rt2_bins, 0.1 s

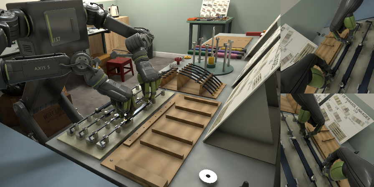R 521 -139 48, 4 3 -100, 86 50 5, 2, tips 15 39 124, 24 56 126, 6 55 125, -10 43 56, -22 42 51. L 521 9 48, 5 -2 -100, -87 49 -5, 3, tips 15 -37 124, 24 -54 126, 6 -56 125, -10 -42 57, -22 -41 52. Base. Camera 934 -618 420, -52 74 -43, 83 56 -6

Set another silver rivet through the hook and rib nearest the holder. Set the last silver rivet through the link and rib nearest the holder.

0 128 128 126 128 128 128 255 128 128 128 128 127 127 128 128 128 128 128 128 128 128 128 128 128 126 128 128 128 255 128 128 128 128 128 128 128 128 128 128 128 128 128 128 128 128 128 128
